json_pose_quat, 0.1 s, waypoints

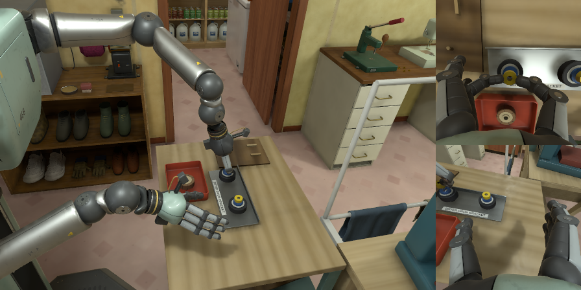R 524 -145 124, 88 7 -47, 17 -97 17, 126, tips 0 -76 145, 23 74 147, 0 74 147, -23 74 147. L 640 77 80, 29 5 -96, -7 -99 -7, 18, tips 0 21 129, 23 -79 145, 0 -15 131, -23 -77 145. Base. Camera 397 -691 769, 20 77 -60, 97 -22 4
{"right": {"position": [0.524, -0.145, 0.124], "rotation": [0.031, 0.848, 0.117, 0.516], "gripper": 0.126, "thumb": [0.000, -0.076, 0.145], "index": [0.023, 0.074, 0.147], "middle": [0.000, 0.074, 0.147], "ring": [-0.023, 0.074, 0.147]}, "left": {"position": [0.640, 0.077, 0.080], "rotation": [0.032, -0.988, 0.041, -0.145], "gripper": 0.018, "thumb": [0.000, 0.021, 0.129], "index": [0.023, -0.079, 0.145], "middle": [0.000, -0.015, 0.131], "ring": [-0.023, -0.077, 0.145]}, "base": [0.000, 0.000, 0.000]}

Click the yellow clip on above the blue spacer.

{"right": {"position": [0.524, -0.145, 0.123], "rotation": [0.035, 0.846, 0.115, 0.520], "thumb": [0.000, -0.075, 0.145]}, "left": {"position": [0.640, 0.077, 0.074], "rotation": [0.032, -0.988, 0.034, -0.146], "gripper": 0.003, "thumb": [0.000, 0.013, 0.125], "middle": [0.000, -0.003, 0.125], "ring": [-0.023, -0.078, 0.145]}}
